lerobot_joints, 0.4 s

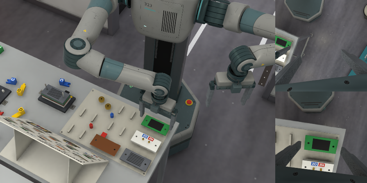R joints 95 2 -99 99 -87 80 -75, 503 110 907, 0 0 -100, 17 99 0, 128. L joints 130 66 -110 124 112 -95 79, 449 361 1092, 0 0 -100, -39 92 0, 128. Torso joints 677. Base. Camera 1326 264 2279, -56 -17 -81, -31 95 2
{"right_j1.pos": 94.6, "right_j2.pos": 2.4, "right_j3.pos": -99.1, "right_j4.pos": 98.6, "right_j5.pos": -87.0, "right_j6.pos": 80.5, "right_j7.pos": -74.7, "right_grip.pos": 100, "left_j1.pos": 129.6, "left_j2.pos": 66.2, "left_j3.pos": -110.4, "left_j4.pos": 124.2, "left_j5.pos": 111.5, "left_j6.pos": -94.9, "left_j7.pos": 78.7, "left_grip.pos": 100, "t1.pos": 677.2, "forward.pos": 0.0, "left.pos": 0.0, "turn_left.pos": 0.0}

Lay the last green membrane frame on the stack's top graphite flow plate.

{"right_j1.pos": 92.4, "right_j2.pos": 2.3, "right_j3.pos": -100.8, "right_j4.pos": 98.2, "right_j5.pos": -89.4, "right_j6.pos": 79.0, "right_j7.pos": -74.6, "right_grip.pos": 100, "left_j1.pos": 129.6, "left_j2.pos": 66.2, "left_j3.pos": -110.4, "left_j4.pos": 124.1, "left_j5.pos": 111.5, "left_j6.pos": -94.9, "left_j7.pos": 78.7, "left_grip.pos": 100, "t1.pos": 677.1, "forward.pos": 0.0, "left.pos": 0.0, "turn_left.pos": 0.0}
